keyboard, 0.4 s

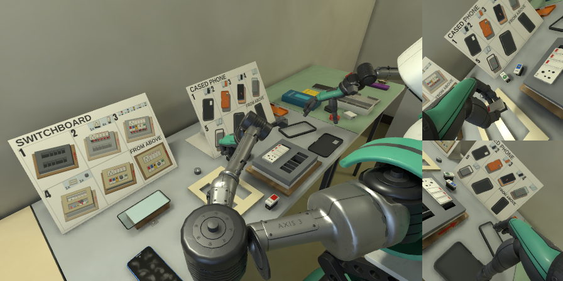R 431 508 871, 0 100 0, -83 0 56, 96, tips 15 -12 123, 21 106 124, 4 106 125, -13 107 122, -28 104 102. L 73 521 620, 0 100 -1, 43 -1 -90, 17, tips 14 -28 124, 23 -59 126, 6 -61 125, -10 -43 56, -22 -42 51. Camera 633, -1 58 82, 100 2 0

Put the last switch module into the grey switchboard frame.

L> d85 w63 e28 x15
